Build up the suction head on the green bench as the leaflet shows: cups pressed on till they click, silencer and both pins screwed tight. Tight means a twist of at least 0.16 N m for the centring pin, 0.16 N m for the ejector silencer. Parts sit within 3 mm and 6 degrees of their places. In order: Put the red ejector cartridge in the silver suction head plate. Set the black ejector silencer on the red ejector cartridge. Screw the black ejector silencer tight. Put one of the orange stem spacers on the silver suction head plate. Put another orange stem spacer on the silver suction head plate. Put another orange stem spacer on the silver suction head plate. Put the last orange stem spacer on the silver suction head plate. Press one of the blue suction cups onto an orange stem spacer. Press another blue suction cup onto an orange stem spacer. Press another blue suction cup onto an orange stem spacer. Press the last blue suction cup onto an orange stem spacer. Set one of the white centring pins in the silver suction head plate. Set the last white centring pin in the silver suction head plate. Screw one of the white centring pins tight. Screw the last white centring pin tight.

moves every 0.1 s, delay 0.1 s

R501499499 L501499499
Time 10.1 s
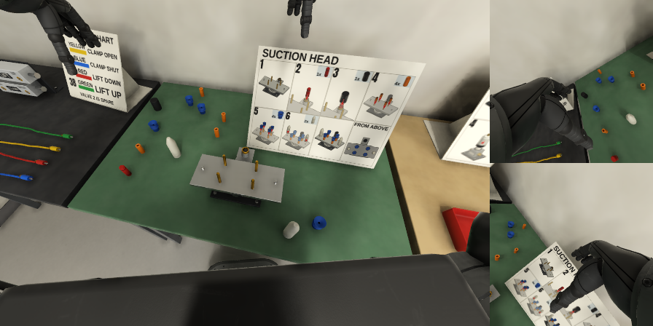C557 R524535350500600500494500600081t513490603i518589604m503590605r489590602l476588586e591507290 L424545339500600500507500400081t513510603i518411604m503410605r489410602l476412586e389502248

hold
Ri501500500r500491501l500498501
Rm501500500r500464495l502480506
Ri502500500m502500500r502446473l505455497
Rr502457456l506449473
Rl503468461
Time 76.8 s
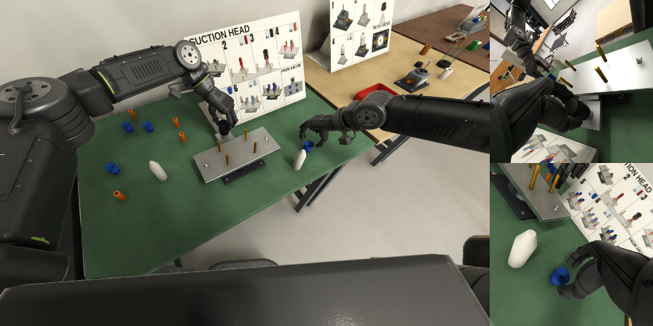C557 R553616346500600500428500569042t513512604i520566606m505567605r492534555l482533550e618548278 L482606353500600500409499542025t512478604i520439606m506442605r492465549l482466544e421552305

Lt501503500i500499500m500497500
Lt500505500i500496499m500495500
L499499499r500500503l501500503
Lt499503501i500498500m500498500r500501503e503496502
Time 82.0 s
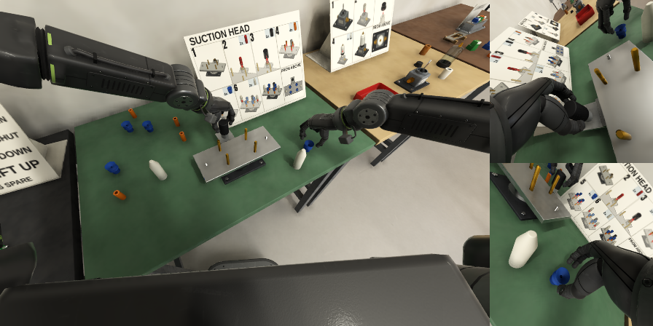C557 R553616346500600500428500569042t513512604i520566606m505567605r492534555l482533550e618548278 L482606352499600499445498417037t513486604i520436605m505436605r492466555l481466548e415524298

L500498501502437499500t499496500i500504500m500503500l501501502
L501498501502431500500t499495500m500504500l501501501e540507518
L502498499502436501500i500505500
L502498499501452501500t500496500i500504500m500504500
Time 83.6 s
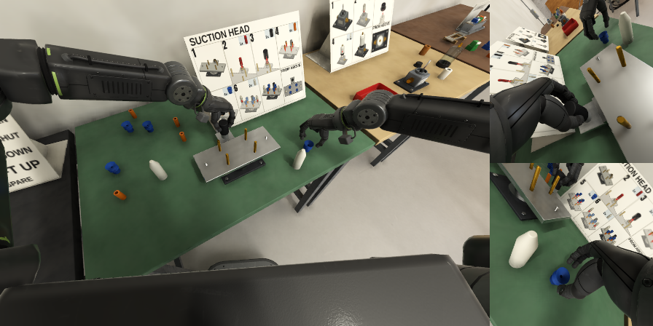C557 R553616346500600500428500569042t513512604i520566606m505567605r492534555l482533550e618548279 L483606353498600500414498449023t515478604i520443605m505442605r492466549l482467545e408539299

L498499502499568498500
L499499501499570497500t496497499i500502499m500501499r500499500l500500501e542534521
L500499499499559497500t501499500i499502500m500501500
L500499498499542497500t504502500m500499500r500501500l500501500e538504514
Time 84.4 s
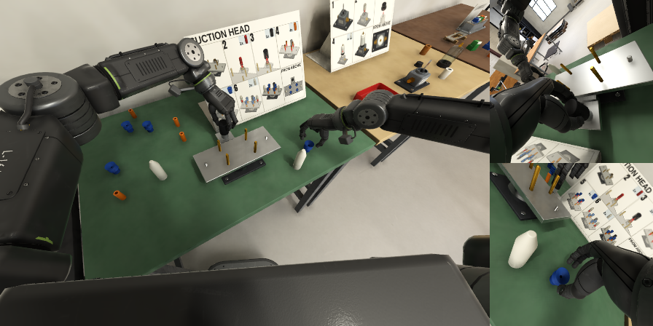C557 R553616346500600500428500569042t513512604i520566606m505567605r492534555l482533550e618548278 L482605353500600500413500550028t514480604i520439606m505440605r492466548l482466544e424551306

Lt499505500i500496500m500494500r500500502l500500501
Li500498500m500497500r500500505l501501505
Lt498502500m500499500
L499500499500499500500m500501500r500501503l500501502
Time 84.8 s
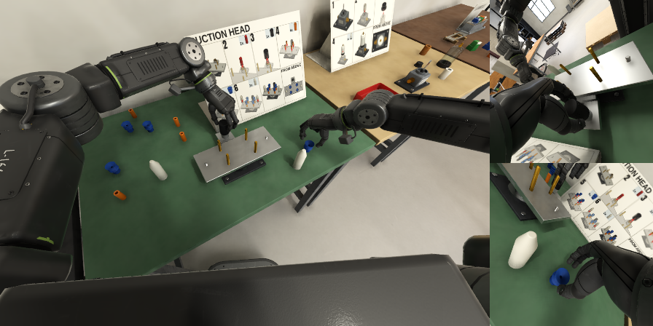C557 R553616346500600500428500569042t513512604i520566606m505567605r492534555l482533550e618548278 L482605353499600500413500550037t514485604i520436605m505435605r492466550l482466545e424551306

L499500499501483500500r500500502l500500501
Re499501502 L499500498501461500500l500500502e465490487
L498499497501442500500r499500502l500500501
L498498497501433499500l500500501e459467479
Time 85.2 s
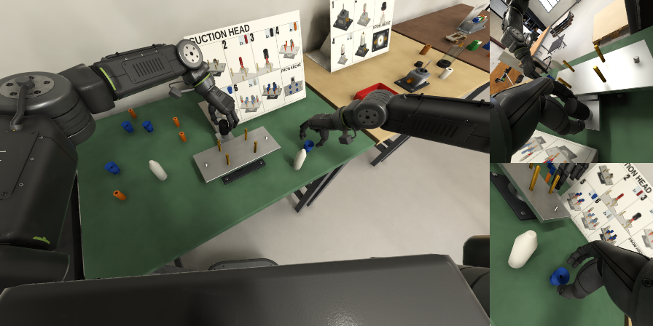C557 R553616346500600500428500569042t513512604i520566606m505567605r492534555l482533550e618548278 L482606353498600500403498526037t513485604i520436605m505436605r492466554l482467549e415548303

L500498496501435498500l500500501
L502498496501441497500e498442488
L503499497501447497500
L501499497501455498500
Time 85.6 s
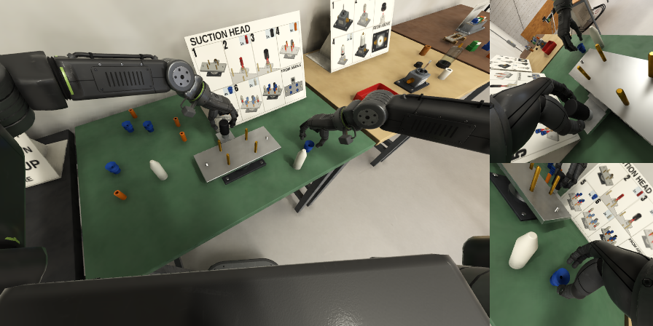C557 R553616346500600500428500569042t513512604i520566606m505567605r492534555l482533550e618549278 L483606353498600500408498460037t513485604i520436605m505436605r491466556l482467550e410537299

L498498497500463499500e555434494
L497497497500468499500e535463495
L498498497500470500500e506496500
L499499499500466500500e488519505
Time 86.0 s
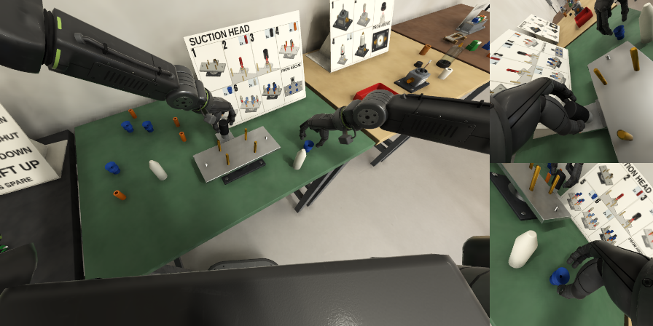C557 R553616346500600500428500569042t513512604i520566606m505567605r492534555l482533550e618549278 L482606353499600499440499420037t513485604i520436605m505436605r491466556l482467550e424514297

L500499500501454500500e485536512
L500499500501441499500t500496500i500504500m500504500e500535516
L500498500502433500500t500495500i500505500m500505500
L501498499502435500500i500505500m500505500
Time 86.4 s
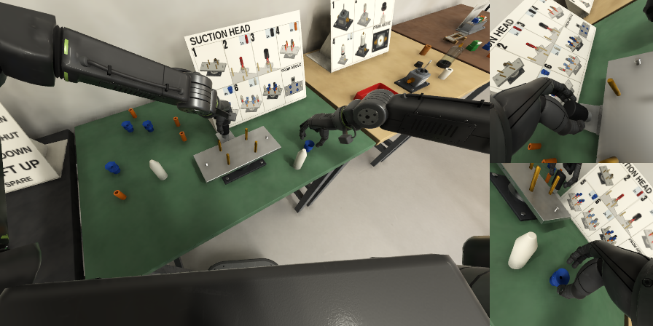C557 R553616346500600500428500569042t513512604i520566606m505567605r492534555l482533550e618549278 L483606353500600499482499402035t513485604i520437605m505437605r491466556l482467550e421522299

L501499498501450501500t500496500i500504500m500504500
L501499498500475501500i500501499m500501499
L499500498500512500500t501492498i499504499m500504498r500500498l500500498e494499498
L498500498500543500500t501487497i499506499m500507498l501500498
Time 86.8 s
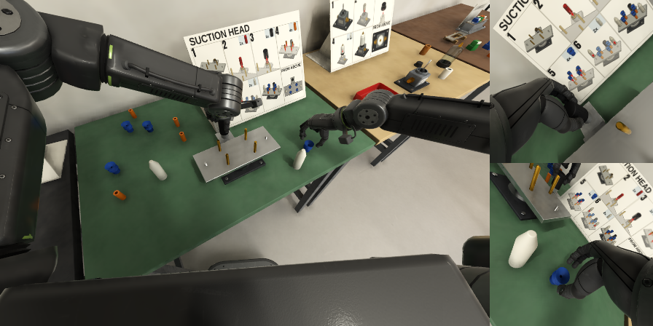C557 R553616346500600500428500569042t513512604i520566606m505567605r492534555l482533550e618549278 L483605353500600500541500409026t513480604i520442605m505441605r491466556l482467550e430526304

L497499498500561500500t501487496i499506499m500507498r500500497e458498486
L497499498500567500500t499487497i499506499m500507499l501499498e453508485
L497499499500564500500t498487497m500507498r500500498l501500498
L497500499500559499500r500500498l500500498
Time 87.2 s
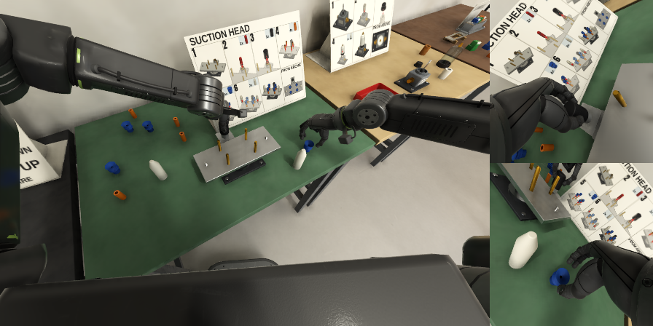C557 R553616346500600500428500569042t513512604i520566606m505567605r492534555l482533550e618549278 L483606353499600499485499401022t515478604i520444605m505443605r491466553l482467548e419526300

L497500500500553499500t497489497m500506498r500500498l500500498
L497499501501550499500t497492498i500504499m500505499r500500498
L497499502501548498500t496495498i500503499m500504499r500500498l500500498
L497499502500551498500t496495499m500503499r500499498l500499498
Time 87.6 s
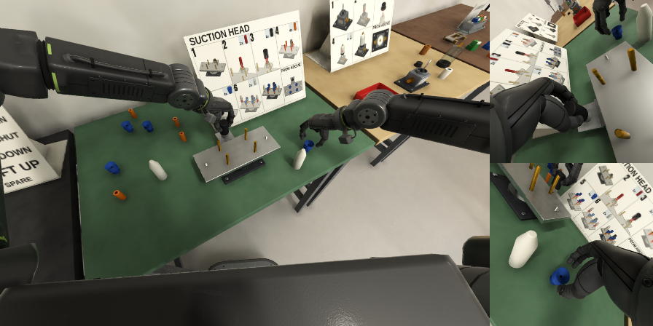C557 R553616346500600500428500569042t513512604i520566606m505567605r492534555l482533550e618549278 L483606352498600499428498431022t515478604i520444605m505442605r492467551l482467545e411529298

L497499502500559498500t496495499i500502500l500499499e502554510
Re498497503 L498499502500566498500t496493498i500503499m500504499
L499500501500570497500t497492498i499506499r500499499
L500499500499562497500t500497499i499504499m500502499
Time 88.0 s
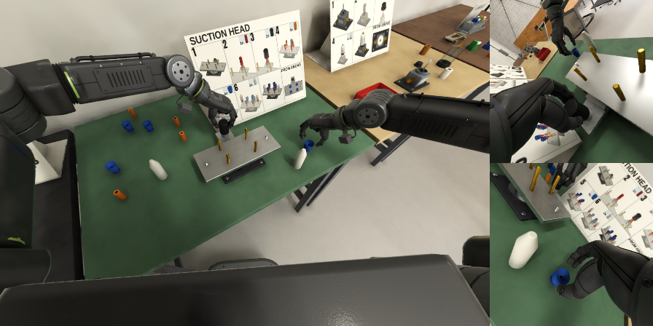C557 R553616346500600500428500569042t513512604i520566606m505567605r492534555l482533550e618548278 L482606353497600500400497499024t512478604i521441605m506442605r492466549l482466544e414549302

L499500498499546498500t502501501i500501500m500499500r500501500
L499499498499515499500t502503501i500501500r500501501e515502505
L499499498500478500500t501503500i500500499m500498500
L498499498500450500500t501503500i500499500m500497500e462482484
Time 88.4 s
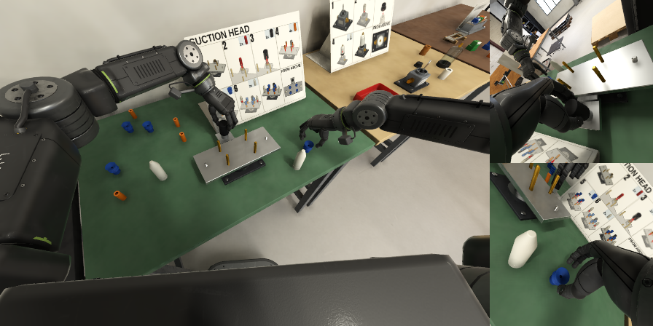C557 R553616346500600500428500569042t513512604i520566606m505567605r492534555l482533550e618548278 L482606353499600500409500541026t513480605i521440606m506441605r492466549l482466544e419552304

L498499497501436500500t500503500i500498500m500496500
L499498497501435499500t500504500i500496500m500496500r500500502l500501502e471457481
L502498497501440498500t499504500i499497500r500500503l500501503
L502498497501446497500r500501503
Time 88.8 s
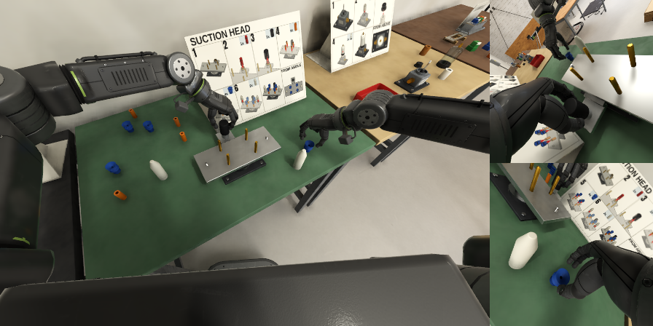C557 R553616346500600500428500569042t513512604i520566606m505567605r492534555l482533550e618548278 L482606353497600500402497481033t514483605i521437605m506438605r492466549l482466544e410543300

L501498497501452498500i499500500r500500502e528435494
L500498496501457498500r500500502l500500501e531450497
L500499496500460499500i500501500r500500502l500500501e517477499
L500499497500459499500l500500501e502508504
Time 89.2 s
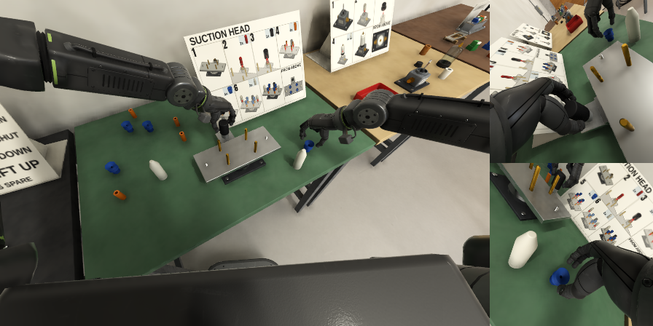C557 R553616346500600500428500569042t513512604i520566606m505567605r492534555l482533550e618548278 L482606353499600500434499425037t513485604i520436605m506436605r492467553l482467547e417521297

L500499500501450499500r500500502l501500501
L500498501502440499500t500497500i500503500m500503500l501501502
L502498501502433500500t500495500i500505500m500505500
L502498500502433500500i500505500
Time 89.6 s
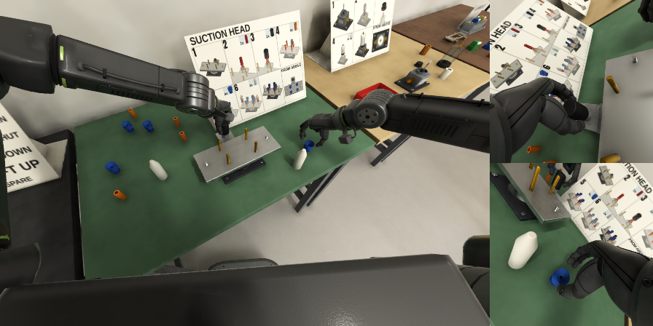C557 R553615346500600500428500569042t513512604i520566606m505567605r492534555l482533550e618548278 L483606352500600499478499403036t513485605i520437605m506437605r492467555l482467549e419525299

L502499499501447501500t500495500i500504500m500504500l500500501e540506514
L501499498501465501500i500502500m500501500
L499499498500481501500t500492498i500504499m499504499r500499498l500499499
Lt501487497i499506499m499507498r500500497l501500498
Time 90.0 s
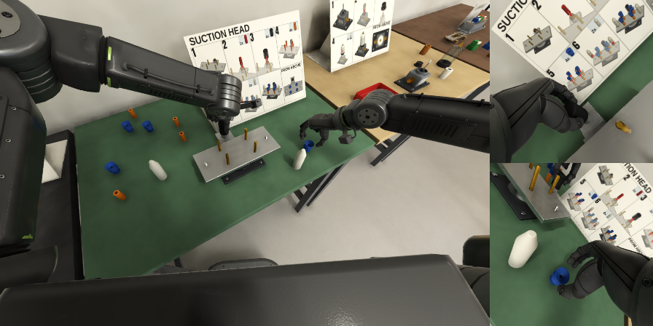C557 R553616346500600500428500569042t513512604i520566606m505567605r492534555l482533550e618548278 L483606353500600500541500409026t513480605i520442605m506441605r492467555l482468550e430527304

Lt501487496i499506498m499508497l501500498
Lt501487497i499507498m500509497r500500498l501500498
Lt501489497i500506498r500500498l500500498
L499499498t500491498i500504499m500507498r500500498l500500498
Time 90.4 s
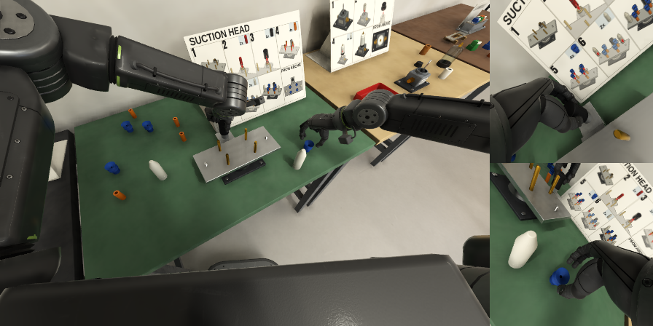C557 R553616346500600500428500569042t513512604i520566606m505567605r492534555l482533550e618548278 L483606353500600500548500412022t513478604i520444605m505442605r492466552l483467547e432527304

L499499498500504500500t501486496i499506498m499509497r500500498l500500498
L499499498500512500500t501477492i498510497m499513495r500500498
L499499498500519499500t502473490i498513496m499515494r500500498l500499498
L498499498500524499500t502471488i498515495m500516493r500499498e482496494
L498499498500527500500t502468486i498516494m500518492
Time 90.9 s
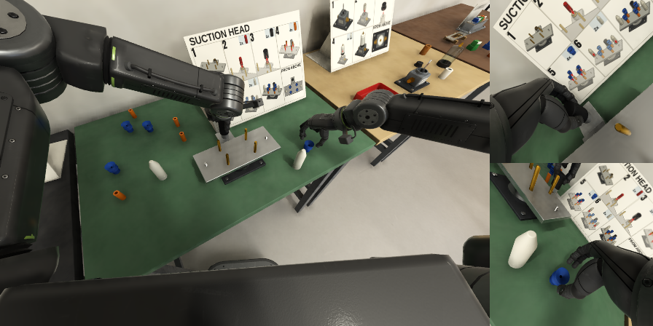C557 R553616346500600500428500569042t513512604i520566606m505567605r492534555l482533550e618548278 L483606353500600500538500408021t514477604i519445605m505443605r492467550l482467545e429527304

L498499498500528500500l500499499
L498499499500528500500t500469486r500499499
L498499499500528499500i499516495
L498499499500528499500e481501493
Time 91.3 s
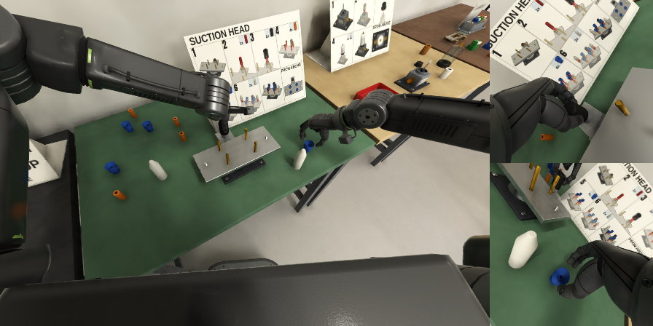C557 R553616346500600500428500569042t513512604i520566606m505567605r492534555l482533550e618548278 L483606353499600500503500400021t515477604i519445605m506443605r492465548l482465543e421527301

L498499499500528500500
L498499499500527500500i497515495m499517493r499499499
L498499499500527500500e483507495
L497499500500528499500
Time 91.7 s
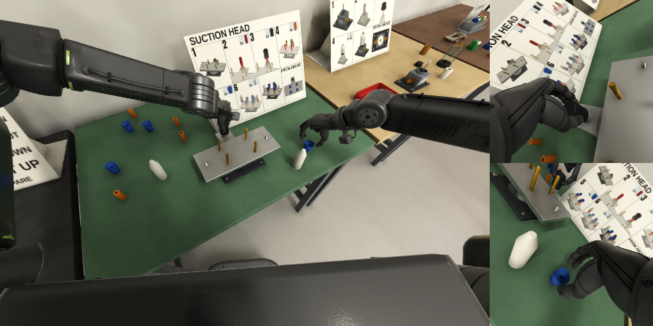C557 R553616346500600500428500569042t513512604i520566606m505567605r492534555l482533550e618548278 L483606353499600500475500403020t515477604i521446605m506443605r492465547l482465543e417526299

L497499500500528499500
L497499500501528499500e488510497
L497499500501527499500e487516498
L497499501500528500500
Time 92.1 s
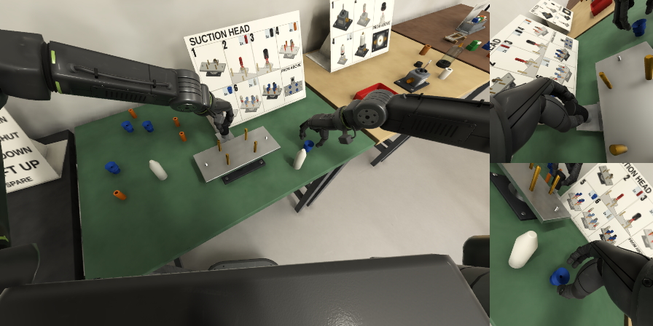C557 R553616346500600500428500569042t513512604i520566606m505567605r492534555l482533550e618548278 L483606352500600500442500419021t515477604i520445605m506443605r491464547l482465543e410530298

L497499501500528500500
L498499501500528500500t499469485i498516494
L498499501500528499500
L498499501500528499500
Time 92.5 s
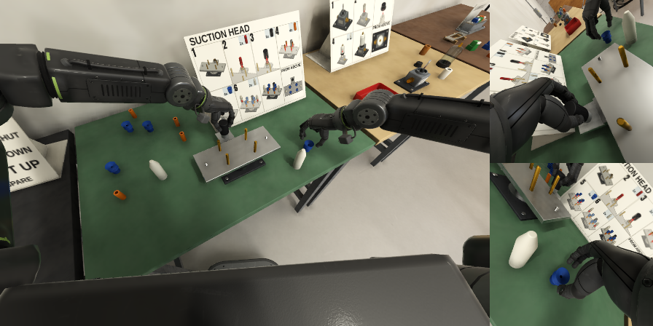C557 R553616346500600500428500569042t513512604i520566606m505567605r492534555l482533550e618548278 L483606353499600500419499442021t515477604i520445605m506443605r491464547l482465543e407537298

L497499501500528499500
L497499501500528499500t498468486
L498499502500527499500
L498499502500527499500
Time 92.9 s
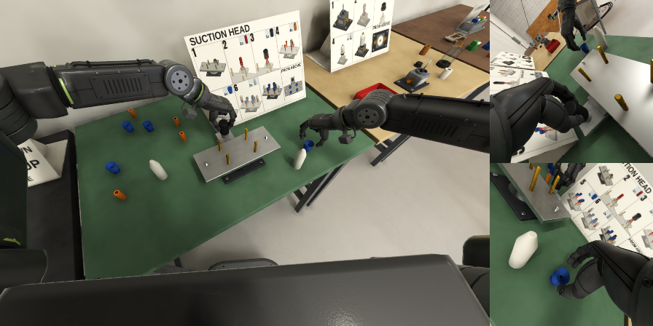C557 R553616346500600500428500569042t513512604i520566606m505567605r492534555l482533550e618548278 L482606353500600500404500471020t515477604i520445605m506443605r491464547l482465543e407546299

L498499502500528500500
L498499502500528500500e517512509
L498499502500528500500
L498499502500528500500t497469486i497515494e523505511
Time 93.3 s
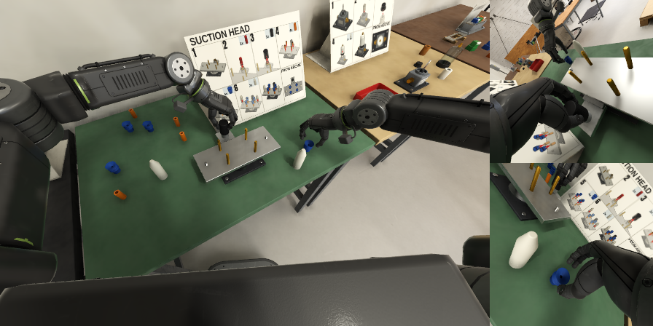C557 R553616346500600500428500569042t513512604i520566606m505567605r492534555l482533550e618548279 L483606353500600500400500499021t515477604i520445605m506443605r491464547l482465543e411551301

L499499502501528500500
L499499502501528500500
L499499503500527500500e529500510
L499499503500522500500
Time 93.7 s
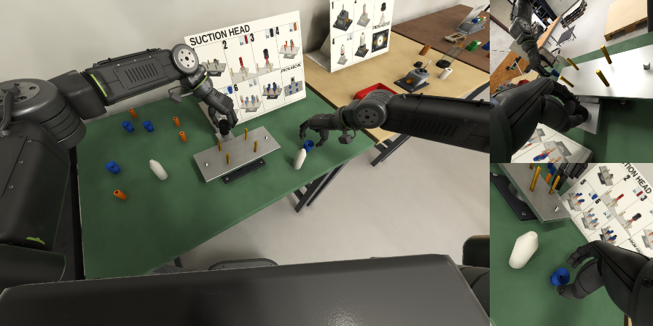C557 R553616346500600500428500569042t513512604i520566606m505567605r492534555l482533550e618548279 L482606353500600500405500531021t515477604i520444605m506443605r491464547l482465543e418553304

L500498503500514500500
L500499502
Lt496470486i498517494
hold
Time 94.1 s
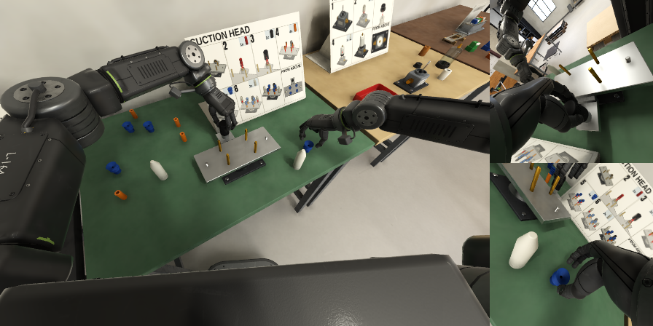C557 R553616346500600500428500569042t513512604i520566606m505567605r492534555l482533550e618549279 L482607353500600499413500550021t515476604i520444605m506442605r491464547l482465543e424553307

hold
L500500500500500500500
hold
L500500500
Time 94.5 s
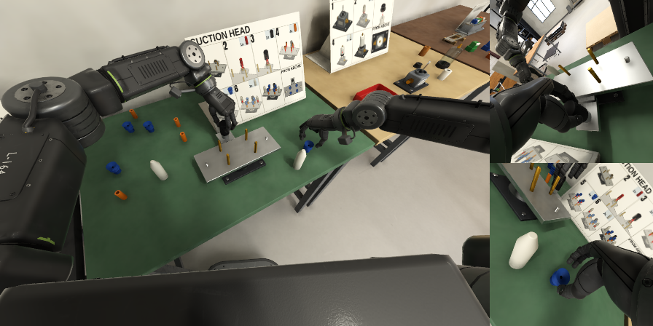C557 R553616346500600500428500569042t513512604i520566606m505567605r492534555l482533550e618549279 L482607353500600499413500550021t513477604i521445605m506442605r491464547l482465543e424553307

hold
L500499501501499500500t498481493i498509497m499512495
L501499502501497500500t500497500i500501500m500502500
L501498503501487500500t501501500i500499500m500499500
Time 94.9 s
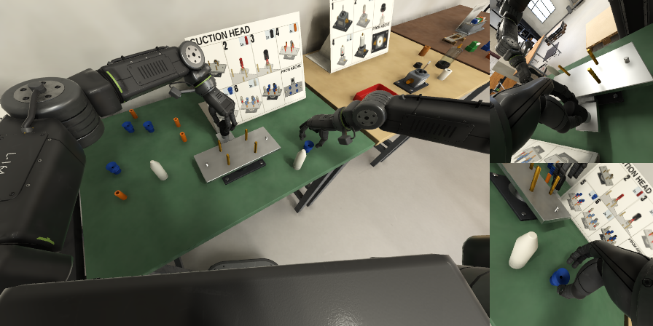C557 R553616346500600500428500569042t513512604i520566606m505567605r492534555l482533550e618549279 L482607353500600499413500550021t512477604i521445605m506442605r491464547l482465543e423553306

L500499503501467501500t500501500i500499500m500499500
Re499500502 L499499501501449501500t499501500i500499500m500499500e460485483
L499499499501437500500t499502500i499499500m500498500
L499498497501435499500t500507500i499495500m500494500r500500501l500500501e468464482
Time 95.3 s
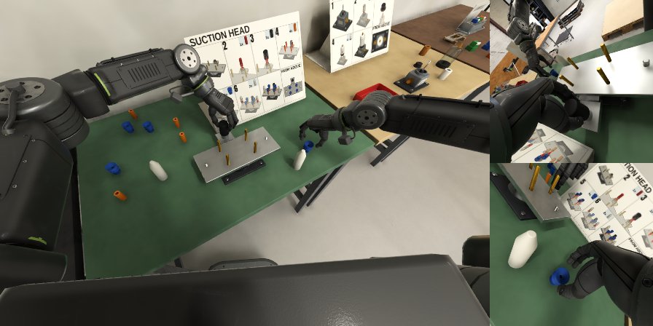C557 R553617346500600500428500569042t513512604i520566606m505567605r492534555l482533550e618549278 L482607353498600500402498521026t513479604i522441605m506440606r491464547l482465543e416552303

L500498496501440497500t500506500i498494500m499496500r500501503l501502503e485454487
L501498497501446497500i498495499r501503504l500501504
L501498496500451497500i499499500r500501505e517446496
L501498496500453498500i500501500l500500501e514466498
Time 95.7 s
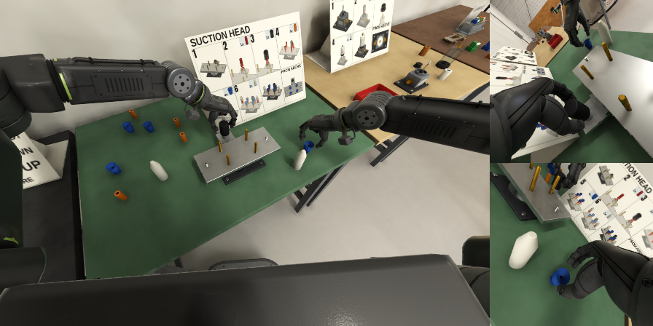C557 R553616346500600500428500569042t513512604i520566606m505567605r492534555l482533550e618549278 L483607353498600500413498451037t513485604i520435605m506436606r492466550l482467546e409537298

L501498497500454499500r500499503l500500501e510490502
L500498499501450499500r500500502l500500501
L500498500502443499500r500500502
L501498501502436500500t500495500i500505500m500506499l501501502e531504515
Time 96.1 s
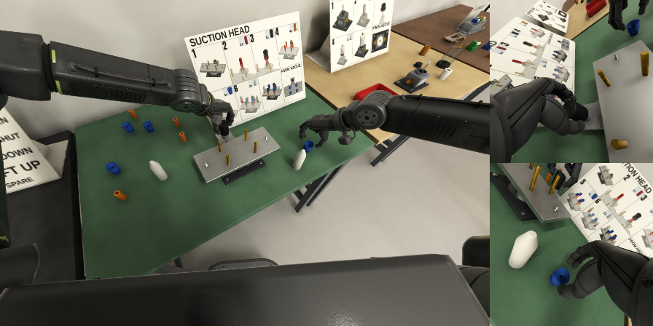C557 R553616346500600500428500569042t513512604i520566606m505567605r492534555l482533550e618549278 L483607352499600498451498413037t513486604i520436605m506436606r492466554l482467548e413529298

L502498501502433500500l501501502
L502499499501441500500i500505500m500506500e546500516
L501499498501456501500t500496500i500503500e540494510
L499499498500473501500t501493499i500503499m500502499e530491505
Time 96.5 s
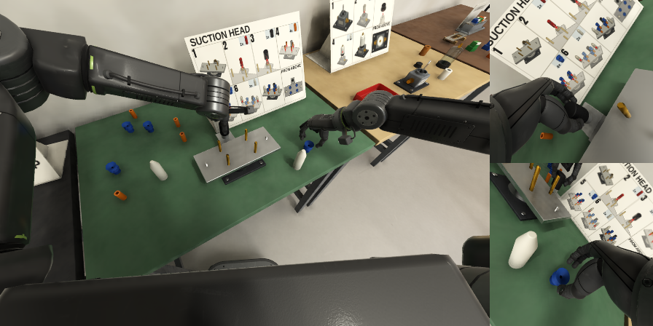C557 R553616346500600500428500569042t513512604i520566606m505567605r492534555l482533550e618549278 L483606353501600500529500404028t512481604i520441605m506441605r492466555l482467550e427529304

L499499498500487501500t502481495i499509498m499509497r500500498l500499498
Lt503476492i499511497m499512495l501500498
Lt502480494i499509498m499511496r500500497l501500498
Lt501484495l501500498
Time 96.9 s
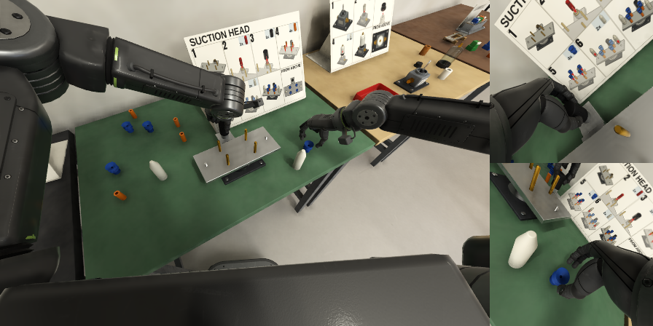C557 R553616346500600500428500569042t513512604i520566606m505567605r492534555l482533550e618549278 L483606353500600500544500410022t513477604i520444605m505442605r492466554l482467548e431527304

Lt500489497i499506499m500508498r500500498l500500498
Lt500491498i499504499m500506498r500500498l500500498
Lt500494499i500503500m500505499r500500498l500500498
Lt500496499i500502499m500504499r500500498
L498499498t500497499i500501499m500503499r500499498l500499499
Lr500499499l500499500
Li499501500r500499500l500499501
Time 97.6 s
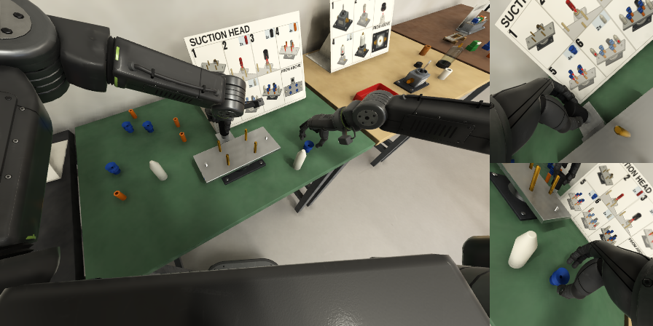C557 R553616346500600500428500569042t513512604i520566606m505567605r492534555l482533550e618549278 L483606353500600500544500410024t513479604i520444605m505442605r492466549l482466544e431527304

Lt500494499i499503500m500505499
Lt500489498i499505499m500507498
Lt500486496i499507498m500509497r500499499l500500499
L499499498500501500500t500484496i499508498m499510497
L499499498500508500500t502474490i499513496m499515494
L498498498500515500500t503468486i498516494m499518492r499500499l500499499
L498498498500522500500r499500498l500499499
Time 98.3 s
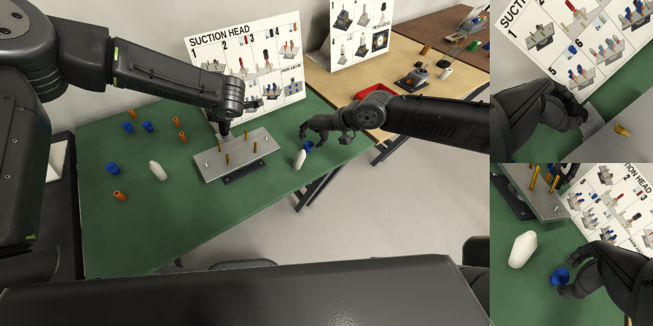C557 R553616346500600500428500569042t513512604i520566606m505567605r492534555l482533550e618549278 L483606352500600500540500408021t513477604i520445605m505442605r492464549l482466544e429527304

L498498498500525500500t502468486i497517494m499519492e481497494
L498498498500527500500l500500499
L498498499500527500500t501468485
L498499499500527499500
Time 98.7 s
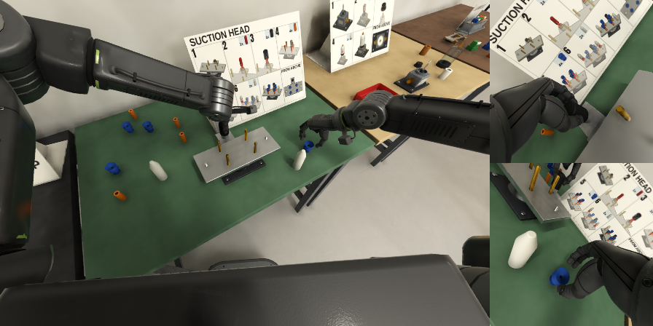C557 R553616346500600500428500569042t513512604i520566606m505567605r492534555l482533550e618549278 L483606352499600500516500401021t514477604i519445605m506443605r491464547l481465543e425527302

L498499499500528499500e481500493
L497498499500528499500
L497498499500528500500
L497498499500527500500e483508495
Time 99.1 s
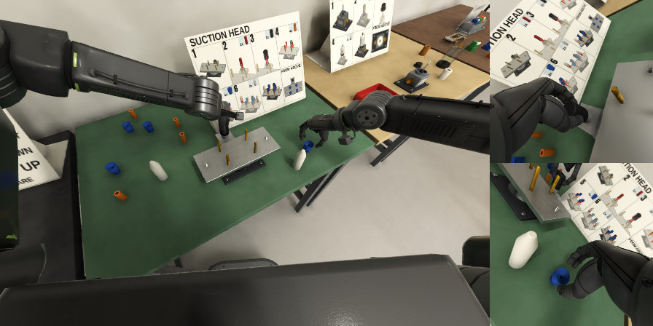C557 R553616346500600500428500569042t513512604i520566606m505567605r492534555l482533550e618549278 L483607353500600500484500401021t514477604i519445605m506443605r491464547l481465543e418527300

L497498499501527500500
L497498499501527499500
L497498500500528499500t498468485m499517493r500499500e487509496
L498498500500528500500e488514498
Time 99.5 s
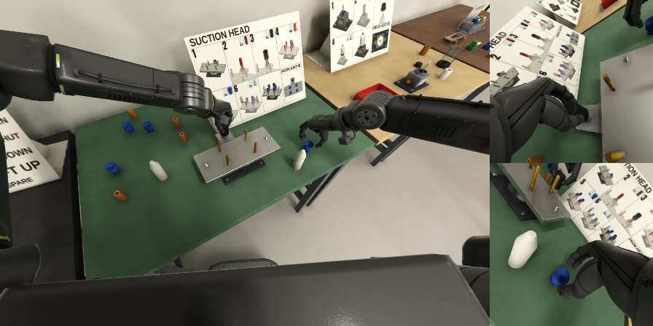C557 R553616346500600500428500569042t513512604i520566606m505567605r492534555l482533550e618549278 L483607352500600500454500411020t517477604i519444605m505444605r491464547l481465543e413529298

L498498500500528500500
L498498500501528499500t494468485
L498498499500528499500
L498498499500528499500
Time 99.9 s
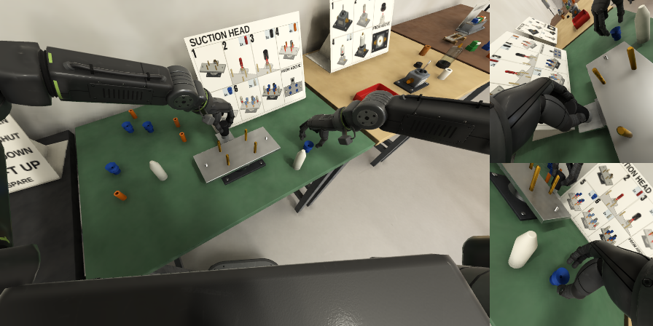C557 R553616346500600500428500569042t513512604i520566606m505567605r492534555l482533550e618549278 L483607353499600500428499430020t519477604i518444605m504445605r491464547l481465543e409533297

L498498499500528500500t490468485i499519493m501515493
L497498500500528500500
L498498500500527499500
L499499498500496500500t486469485
